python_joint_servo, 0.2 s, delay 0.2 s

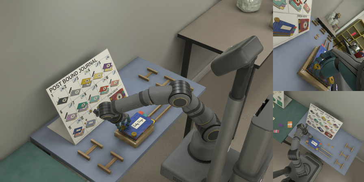R joints -52 30 -18 90 -19 86 135, 413 165 58, 0 0 -100, -10 -100 0, 12, tips 11 28 104, 22 50 105, 3 55 105. Torso joints 458. Base. Camera -306 1083 1264, 44 -63 -64, -80 -60 4
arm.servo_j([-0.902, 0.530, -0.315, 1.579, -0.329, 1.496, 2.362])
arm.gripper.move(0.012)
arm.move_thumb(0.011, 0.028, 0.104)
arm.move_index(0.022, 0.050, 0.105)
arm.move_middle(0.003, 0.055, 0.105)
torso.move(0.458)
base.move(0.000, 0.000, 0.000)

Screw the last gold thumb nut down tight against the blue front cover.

arm.servo_j([-0.902, 0.530, -0.314, 1.582, -0.325, 1.496, 2.365])
arm.gripper.move(0.016)
arm.move_thumb(0.009, 0.025, 0.105)
arm.move_index(0.020, 0.052, 0.105)
arm.move_middle(0.002, 0.057, 0.105)
